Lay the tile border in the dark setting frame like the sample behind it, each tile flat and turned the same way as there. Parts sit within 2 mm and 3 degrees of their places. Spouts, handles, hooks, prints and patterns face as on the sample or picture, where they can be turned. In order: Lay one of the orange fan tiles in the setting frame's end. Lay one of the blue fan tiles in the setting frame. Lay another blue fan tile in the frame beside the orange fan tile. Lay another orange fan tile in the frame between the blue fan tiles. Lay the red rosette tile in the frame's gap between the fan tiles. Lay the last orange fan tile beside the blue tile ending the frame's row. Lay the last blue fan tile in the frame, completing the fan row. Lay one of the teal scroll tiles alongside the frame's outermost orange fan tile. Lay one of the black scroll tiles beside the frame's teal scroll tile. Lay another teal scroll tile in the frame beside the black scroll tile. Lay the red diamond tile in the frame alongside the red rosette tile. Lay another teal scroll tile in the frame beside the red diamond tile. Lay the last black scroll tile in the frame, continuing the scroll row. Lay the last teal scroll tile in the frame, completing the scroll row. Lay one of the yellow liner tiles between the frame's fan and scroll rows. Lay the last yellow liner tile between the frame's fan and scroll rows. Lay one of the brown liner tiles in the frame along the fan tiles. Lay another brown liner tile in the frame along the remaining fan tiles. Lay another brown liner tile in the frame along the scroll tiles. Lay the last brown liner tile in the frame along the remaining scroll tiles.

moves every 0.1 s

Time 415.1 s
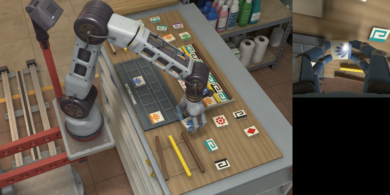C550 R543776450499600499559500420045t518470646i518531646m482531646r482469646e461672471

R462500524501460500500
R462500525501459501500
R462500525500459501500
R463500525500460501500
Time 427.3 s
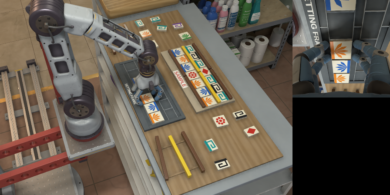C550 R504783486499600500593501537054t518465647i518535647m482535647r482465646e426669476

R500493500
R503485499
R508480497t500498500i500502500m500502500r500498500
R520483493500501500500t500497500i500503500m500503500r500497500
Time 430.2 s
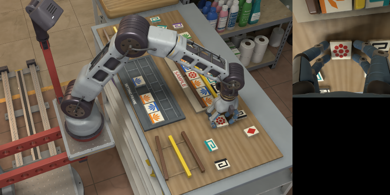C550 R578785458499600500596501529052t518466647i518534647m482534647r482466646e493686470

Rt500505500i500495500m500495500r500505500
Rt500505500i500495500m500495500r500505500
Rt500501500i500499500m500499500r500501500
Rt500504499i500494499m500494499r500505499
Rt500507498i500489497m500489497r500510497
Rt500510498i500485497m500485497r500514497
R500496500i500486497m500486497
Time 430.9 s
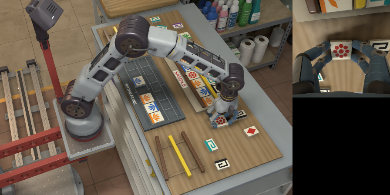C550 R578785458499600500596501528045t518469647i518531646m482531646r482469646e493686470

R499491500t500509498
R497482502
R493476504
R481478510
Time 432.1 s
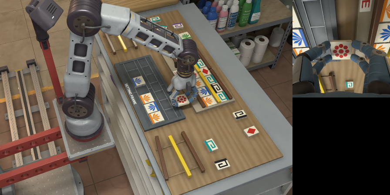C550 R536776479500600499595501533045t518469647i518531646m482530646r482469646e452670478

R441499529
R442499529500498501500
R443500529500498501500
R449502526
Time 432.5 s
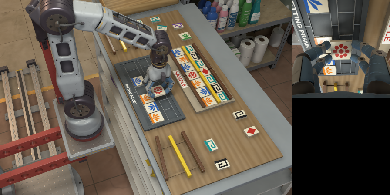C550 R512776491499600499594501535045t518469647i518531646m482530646r482469646e431669476

R457504522501499501500
R471507515
R484508508
R494507504
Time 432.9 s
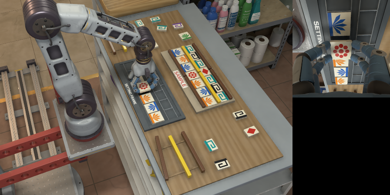C550 R499778498499600499593501536045t518469647i518531646m482530646r482469646e422670473

hold
R500501500
hold
hold
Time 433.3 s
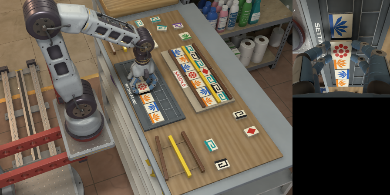C550 R499779498499600500593501536045t518469647i518531646m482530646r482469646e422670473

hold
R501503500
R500507500
R500509500
R500509500
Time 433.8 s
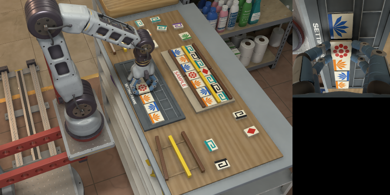C550 R499781498499600500593501536045t518469647i518531646m482530646r482469646e423670473

R500507500
R500504500t500507498i500490498m500490498r500510498
R500502500t500502500i500497500m500497500r500503500
Rt500499500i500501500m500501500r500499500
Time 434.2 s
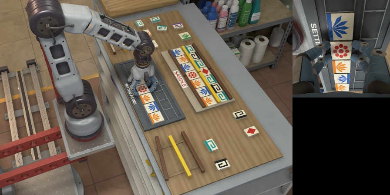C550 R499784498499600500593501536045t518469647i518531646m482531647r482469646e425669474

hold
Rt500499500i500501500m500501500r500499500
Rt500499500i500501500m500501500r500499500
Rt500497500i500503500m500503500r500497500
hold
Ri500502500m500502500r500498500
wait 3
R500496500
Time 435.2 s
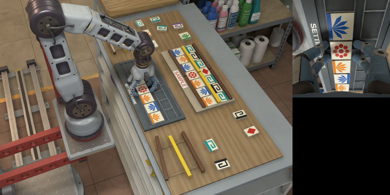C550 R499784498499600500593501536054t518465647i518535647m482534647r482465646e425669474

R500492501
R500485504500501500500
R500481509500503500500t500499500i500502500m500502500r500498500
R500482522500510500500t500497500i500503500m500504500r500497500
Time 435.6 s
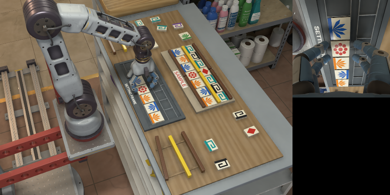C550 R499777501499600500594501533055t518464647i518535647m482535647r482464646e422670472

R501488536500517500500i500503500
R502495551500523500500m500502500
R502499561500527500500
R502501566500530500500
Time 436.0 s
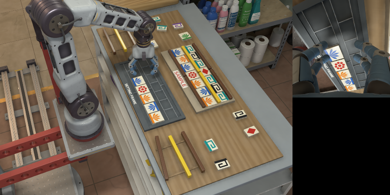C550 R500775522499600499600501500059t518462647i518537646m482538647r482462646e430669474

R501500567500531500500
R501500567501532500500
R502500568501532500500
R502501568501531500500
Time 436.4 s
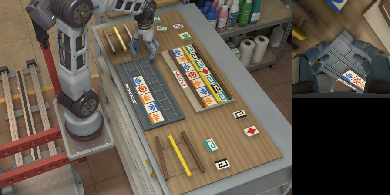C550 R501775549499600498590500457059t518462647i518538646m482538647r482462646e443669486

R502501567501531500500
R502501567501531500500
R502501567501531500500
R501504564501530500500
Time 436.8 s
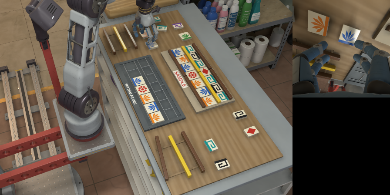C550 R502775576499600499564499423059t518462647i518538646m482538647r482462646e453674503

R501507558501527499500
R501511545500521500500
R501511531501514500500
R501509515501508500500
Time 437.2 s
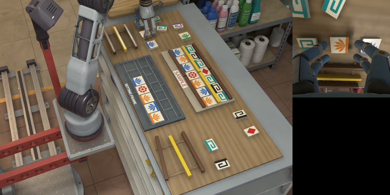C550 R502779593499600499542499409059t518462647i518538646m482538647r482462646e459680518

R500505505
R500502501
hold
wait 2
R500505499
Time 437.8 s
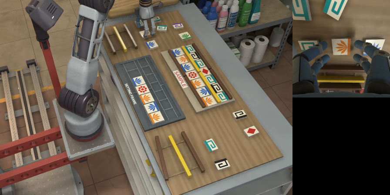C550 R502780594499600499540499408059t518462647i518538646m482538647r482462646e459681519

R500509499
R500512500
R500511500t500502500i500498500m500498500r500502500
R500509500t500505500i500495500m500495500r500505500
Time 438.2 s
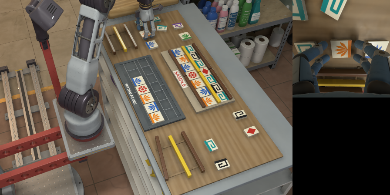C550 R502784594499600499540499408059t518462647i518537646m482538647r482462646e460681520

R500505500t500505500
Rt500505500i500495500m500495500r500505500
Rt500505500i500495500m500495500r500505500
Rt500505500i500495500m500495500r500505500
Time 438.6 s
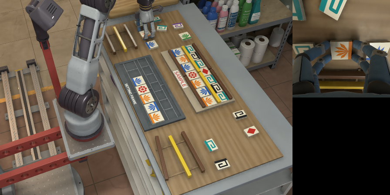C550 R502786594499600499540499408047t518468647i518532647m482532647r482468647e460682521

Rt500501500i500499500m500499500r500501500
Rt500504499i500495499m500495499r500505499
Rt500507498i500489498m500489498r500510498
Rt500510497i500485496m500485496r500514496
R500496500r500513497
R500491500r500513497
R500482497500498500500i500487497m500487497
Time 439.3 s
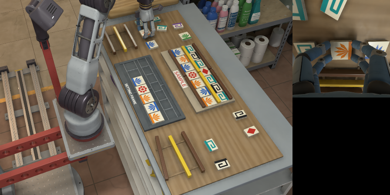C550 R502783593499600499540499409045t518469646i518531646m482530646r482469646e460681520

R499476492500495500500
R497477479500487500500
R494485466500479500500
R492493452500471500500
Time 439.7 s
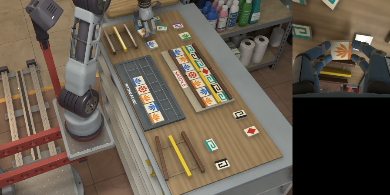C550 R501776583500600500559500419045t518469646i518531646m482531646r482469646e456677512

R490498443500465500500
R489499437499462500500
R489499437499461500500
R490499437499460500500
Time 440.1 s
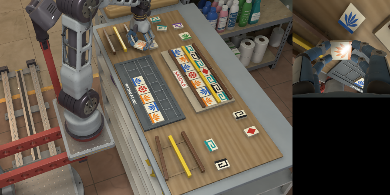C550 R496775558500600499592500461045t518469646i518531646m482531646r482469646e447671494

R490500437499460500500
R489500437499461500500
R490500439499462501500
R491502447500467501500
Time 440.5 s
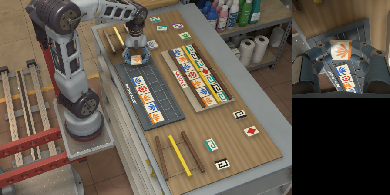C550 R492776533499600499599501514045t518469646i518531646m482530646r482469646e434669476

R493505457500473500500
R495507472499482500500
R498508485499490500500
R499507494499496500500
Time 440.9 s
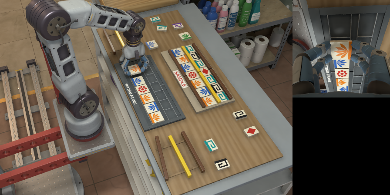C550 R490779523499600499593501536045t518469646i518531646m482530646r482469646e427669470

R500504498
hold
hold
hold
R500503501
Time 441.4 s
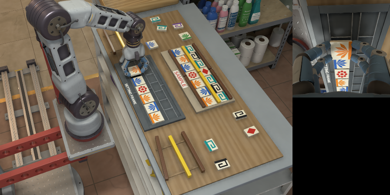C550 R490779523500600499593501536045t518469646i518531646m482530646r482469646e428669471

R500506501
R500509500
R499509500
R500507500
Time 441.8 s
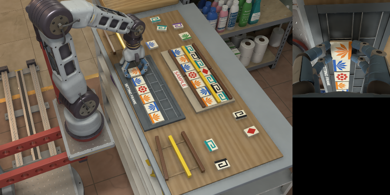C550 R490782523500600499593501536045t518469646i518531646m482530646r482469646e429669472

R500504500t500507499i500490498m500490498r500510498
Rt500502500i500497500m500497500r500503500
Rt500499500i500501500m500501500r500499500
hold
Rt500499500i500501500m500501500r500499500
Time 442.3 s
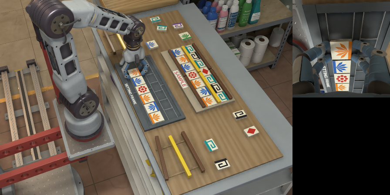C550 R490784523500600499593501536048t518468647i518532647m482532647r482468647e430669473

hold
Rt500498500i500502500m500502500r500498500
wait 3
Ri500501500m500501500
Rr500499500
Rt500499500
hold
hold
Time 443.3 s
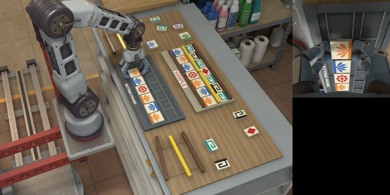C550 R490783523500600499593501536053t518465647i518535647m482535647r482465646e430669472

R500497500
R500493501
R501485503
R503481508t500498500i500502500m500502500r500498500
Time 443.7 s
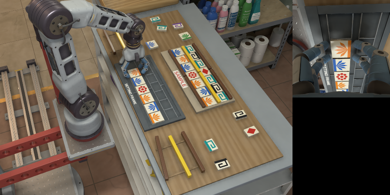C550 R490780523500600499593501536053t518465647i518535647m482535647r482465646e429669471

R508483520t500497500i500503500m500503500r500497500
R514489534500499500500i500503500m500503500
R519495547
R522499556500498500500
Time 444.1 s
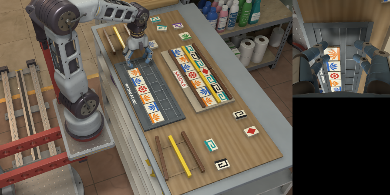C550 R495775536500600499593501537059t518462647i518537647m482537647r482463646e436669478

R524501561
R524501561501499500500
R524504558501499500500
R522507553501498500500
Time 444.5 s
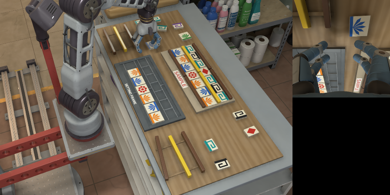C550 R505776560499600498592501538059t518462647i518538647m482537647r482463646e451672496

R517510542
R511511528
R505509514
R502505505
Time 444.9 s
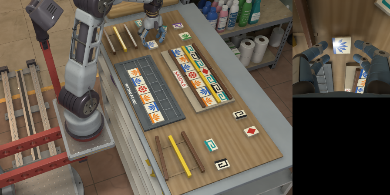C550 R510780573499600499592501540059t518462647i518538647m482538647r482463646e458676507

hold
hold
R500500500
hold
R500501500
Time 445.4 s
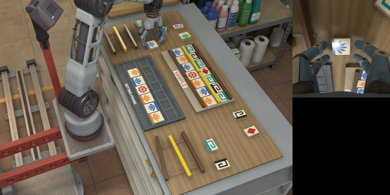C550 R510780573500600499592501540059t518462647i518538647m482538647r482462646e458676507

R500505500
R500509500
R500511500
R500510499t500502500i500498500m500498500r500502500
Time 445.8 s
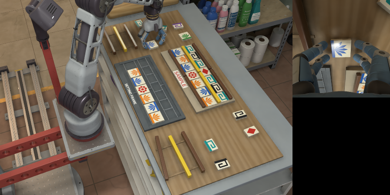C550 R510784573499600499592501540059t518462647i518538647m482538647r482463646e459676508

R500508500t500505500i500495500m500495500r500505500
R500505500
Rt500505500i500495500m500495500r500505500
Rt500505500i500495500m500495500r500505500
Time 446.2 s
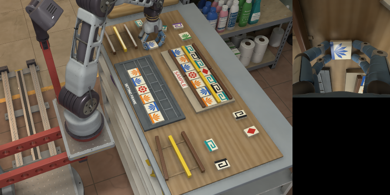C550 R510785573500600499592501540049t518467647i518533647m482533647r482467647e460677509

Rt500505500i500495500m500495500r500505500
Rt500501500i500499500m500499500r500501500
Rt500503499i500494499m500494499r500505499
Rt500507498i500489497m500489497r500511497
Rt500510497i500485496m500485496r500514496
R500496500i500486497r500514497
R499491500t500509498m500487497
R498482498
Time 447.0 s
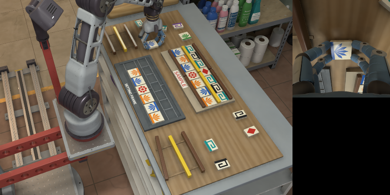C550 R510784573500600499592501540045t518469646i518531646m482531646r482469646e459676508

R496476493
R490478483
R482486472500501500500
R474493461
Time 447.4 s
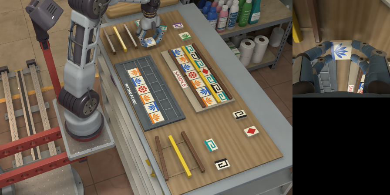C550 R506776567500600499592501539045t518469646i518531646m482531646r482469646e453673500

R469497453500501500500
R467499450500502500500
R467500450
R470503455
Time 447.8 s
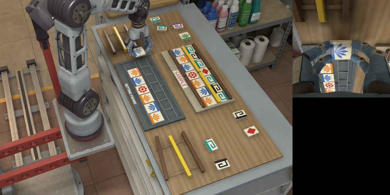C550 R493776547500600500593500537045t518469646i518531646m482531646r482469646e440669483

R475505462499501501500
R483507474
R490507485
R496506494
